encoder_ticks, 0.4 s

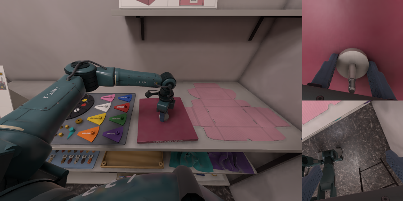R joints -6 108 18 114 -69 93 -152, 352 -398 1052, 0 0 -100, 0 -100 0, 110. L joints 92 21 -101 88 -87 79 -32, 483 55 885, 0 -2 -100, 99 -15 0, 51. Torso joints 362. Base. Head 16 40. Camera 111 23 1299, 74 21 -64, 27 -96 0
1983,3280,2249,3340,1266,3105,318,110,3096,2287,901,3047,1057,2948,1679,51,362,0,0,2048,2227,2503

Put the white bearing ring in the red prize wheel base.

1982,3281,2249,3340,1267,3105,317,110,3095,2287,902,3045,1057,2948,1678,64,362,0,0,2048,2227,2503
